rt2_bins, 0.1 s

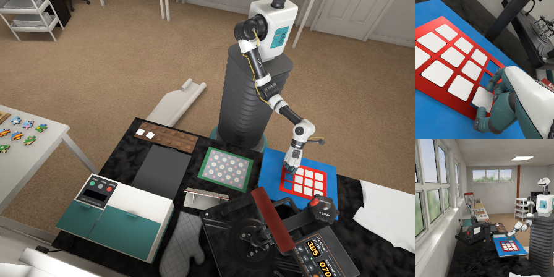R 611 -199 113, 1 2 -100, 71 -70 -1, 22, tips 17 21 107, 17 71 108, 6 45 64, -10 41 58, -22 41 52. Base. Camera 841 -863 1124, -48 29 -83, 46 88 4

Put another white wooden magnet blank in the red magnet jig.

0 128 128 126 128 128 128 237 128 128 128 128 128 128 128 128 128 128 128 128 128 128 128 128 128 128
